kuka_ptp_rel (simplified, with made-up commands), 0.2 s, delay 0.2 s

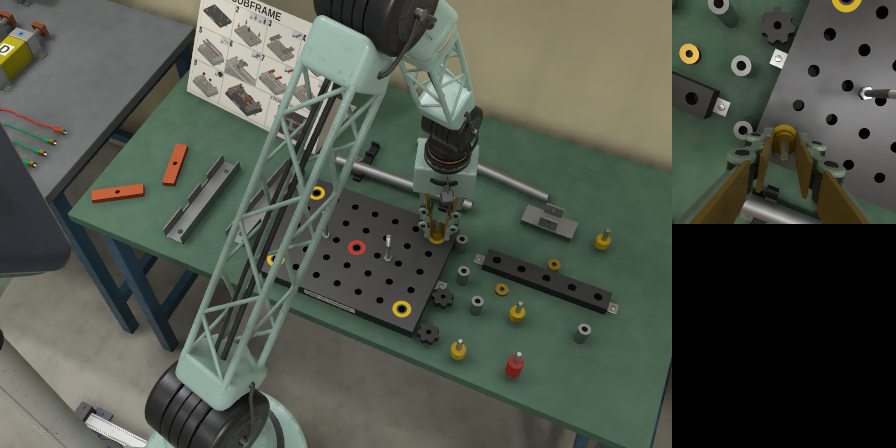R joints 32 36 120 0 24 -28, 580 -344 65, 0 0 -100, 7 100 0, 28. Torso joints 92. Base. Camera -335 -282 1368, 57 10 -82, 12 -99 -4

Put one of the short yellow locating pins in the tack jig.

PTP_REL {A1 0.01, A2 0.19, A3 -0.01, A4 0.03, A5 -0.16, A6 -0.03}
GRIP(18.7)
